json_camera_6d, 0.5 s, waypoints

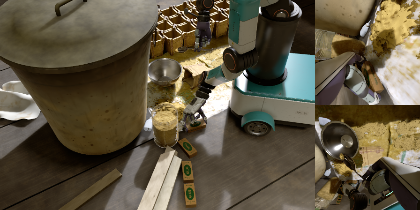R 193 -274 1597, -22 88 -41, 20 46 87, 0, tips 17 41 121, 24 54 121, 7 55 122, -8 29 64, -17 31 56. L 174 94 1536, 23 92 30, 92 -31 23, 89, tips 15 6 122, 24 -100 120, 6 -96 123, -8 -29 72, -17 -30 63. Camera 1204, -4 -69 -72
{"right": {"position": [0.193, -0.274, 1.597], "rotation": [-0.954, -0.111, 0.278, 0.200, 0.456, 0.867], "gripper": 0.000, "thumb": [0.017, 0.041, 0.121], "index": [0.024, 0.054, 0.121], "middle": [0.007, 0.055, 0.122], "ring": [-0.008, 0.029, 0.064], "little": [-0.017, 0.031, 0.056]}, "left": {"position": [0.174, 0.094, 1.536], "rotation": [-0.309, -0.225, 0.924, 0.923, -0.308, 0.233], "gripper": 0.089, "thumb": [0.015, 0.006, 0.122], "index": [0.024, -0.100, 0.120], "middle": [0.006, -0.096, 0.123], "ring": [-0.008, -0.029, 0.072], "little": [-0.017, -0.030, 0.063]}}

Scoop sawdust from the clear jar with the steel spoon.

{"right": {"position": [0.192, -0.274, 1.596], "rotation": [-0.955, -0.110, 0.277, 0.199, 0.455, 0.868], "gripper": 0.000, "thumb": [0.019, 0.053, 0.116], "index": [0.022, 0.047, 0.118], "middle": [0.006, 0.051, 0.120], "ring": [-0.008, 0.029, 0.063], "little": [-0.017, 0.031, 0.057]}, "left": {"position": [0.174, 0.095, 1.536], "rotation": [-0.308, -0.225, 0.924, 0.923, -0.307, 0.233], "gripper": 0.075, "thumb": [0.015, -0.001, 0.123], "index": [0.024, -0.098, 0.120], "middle": [0.006, -0.093, 0.123], "ring": [-0.008, -0.029, 0.066], "little": [-0.017, -0.031, 0.060]}}
